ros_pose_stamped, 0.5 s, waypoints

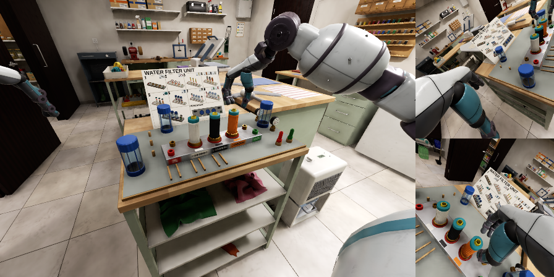R 621 -538 191, 0 0 -100, 100 2 0, 44, tips 21 26 153, 34 90 155, 9 91 155. L 797 49 226, 0 -1 -100, -65 76 -1, 119, tips 21 14 152, 30 -130 154, 6 -130 154. Camera 245 -59 391, 64 -56 -52, -66 -75 0
right_pose: {position: {x: 0.6213, y: -0.5383, z: 0.1913}, orientation: {x: -0.699, y: -0.715, z: 0.001, w: 0.002}}
right_gripper: {position: 0.0439}
right_thumb: {thumb_x: 0.0209, thumb_y: 0.0259, thumb_z: 0.1530}
right_index: {index_x: 0.0341, index_y: 0.0898, index_z: 0.1547}
right_middle: {middle_x: 0.0089, middle_y: 0.0907, middle_z: 0.1547}
left_pose: {position: {x: 0.7969, y: 0.0492, z: 0.2257}, orientation: {x: 0.349, y: -0.937, z: 0.005, w: 0.002}}
left_gripper: {position: 0.1190}
left_thumb: {thumb_x: 0.0214, thumb_y: 0.0135, thumb_z: 0.1519}
left_index: {index_x: 0.0299, index_y: -0.1296, index_z: 0.1536}
left_middle: {middle_x: 0.0058, middle_y: -0.1301, middle_z: 0.1545}

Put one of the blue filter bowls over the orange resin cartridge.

right_pose: {position: {x: 0.6168, y: -0.7392, z: 0.2052}, orientation: {x: -0.646, y: -0.764, z: 0.000, w: 0.000}}
right_gripper: {position: 0.0712}
right_thumb: {thumb_x: 0.0209, thumb_y: 0.0116, thumb_z: 0.1530}
right_index: {index_x: 0.0336, index_y: 0.1041, index_z: 0.1547}
right_middle: {middle_x: 0.0090, middle_y: 0.1041, middle_z: 0.1547}
left_pose: {position: {x: 0.7969, y: 0.0487, z: 0.2257}, orientation: {x: 0.349, y: -0.937, z: 0.005, w: 0.001}}
